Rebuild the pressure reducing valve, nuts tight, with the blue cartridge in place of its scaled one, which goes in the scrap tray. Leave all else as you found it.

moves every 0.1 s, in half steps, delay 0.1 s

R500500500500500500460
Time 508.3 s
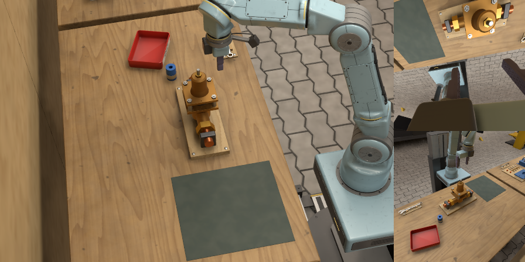C550 R500794549499600500482500598072e580750532

R500502502500512500460
R498506506500530500460
R496518510498552500460
R494536514496578500471
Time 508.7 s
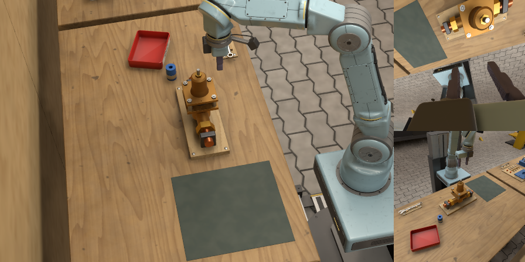C550 R500795550499600500498500600041e580750532

R494546518496590500500
R492548518498592500500
R492546516498592502500
R494548516498594502500
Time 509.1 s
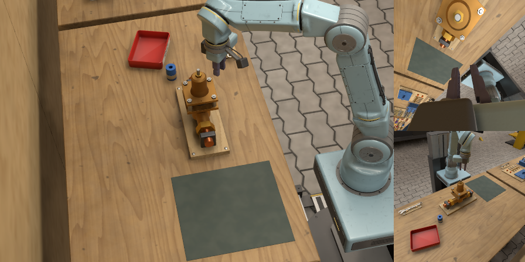C550 R498806554497600498567503574019e578750533

R494546518498594502500
R492546518500594502500
R492546518500592504500
R494546518500592504500
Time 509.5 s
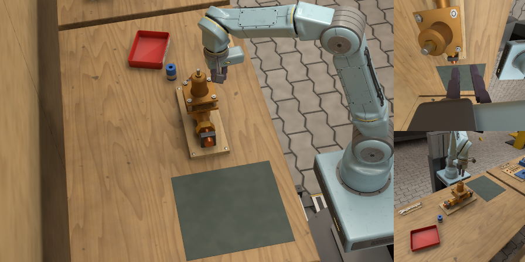C550 R496817558494600500599506512019e575751532

R494548520500594504500
R494546518502588504500
R496542514502570502500
R498534508500546502500
